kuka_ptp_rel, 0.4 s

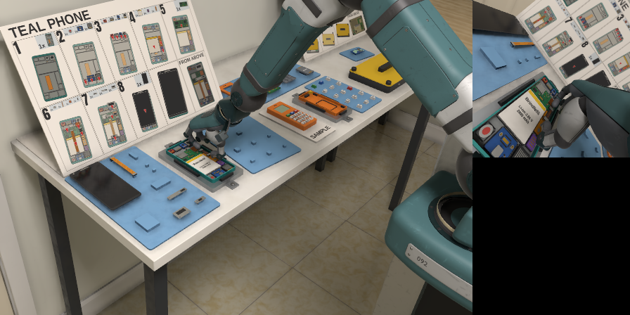R joints 90 48 102 -7 -11, 64 -601 815, -12 -2 -99, 15 -99 0, 21, tips 17 21 107, 18 70 107, 6 45 65. Torso joints 628. Base. Camera 746 112 1507, -61 -55 -58, -70 71 7

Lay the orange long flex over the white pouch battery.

PTP_REL {A1 0.16, A2 -3.67, A3 1.89, A4 1.76, A5 -0.13}
GRIP(22.4)
SET_middle({middle_x 0.0, middle_y -1.0, middle_z 5.1})
